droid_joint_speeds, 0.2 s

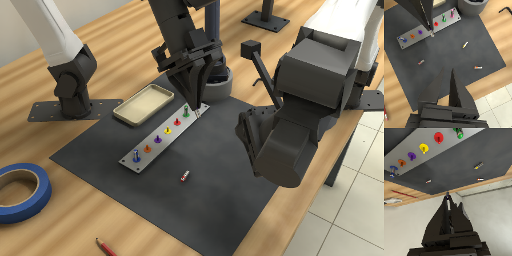R joints 76 -21 132 37 117 34, 178 -52 97, 56 35 -75, -56 83 -3, 6. L joints 36 30 82 83 62 45, 254 27 99, -46 -25 -86, -25 96 -14, 18. Camera 728 -98 530, -74 6 -67, 7 100 1

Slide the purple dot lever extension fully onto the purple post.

[-0.74, 0.36, -0.41, 0.80, -1.01, -0.53, 1.00, 0.00, 0.01, -0.35, -0.02, 0.58, -0.61, 0.76]
